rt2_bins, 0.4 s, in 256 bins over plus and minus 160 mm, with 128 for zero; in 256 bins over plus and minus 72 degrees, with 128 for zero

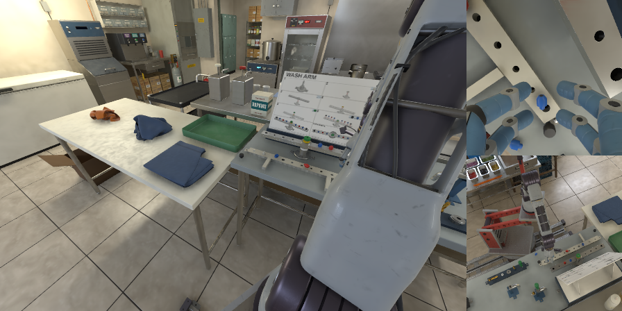R 489 -524 954, 1 -8 -100, -4 -100 8, 27, tips 18 -21 146, 18 22 147, -18 21 147, -18 -21 147. Base. Head -31 37. Camera 289 145 1388, 69 -41 -60, -52 -86 0

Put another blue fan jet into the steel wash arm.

0 126 129 125 132 128 130 200 128 128 128 128 128 128 128 128 128 128 128 128 128 128 128 128 128
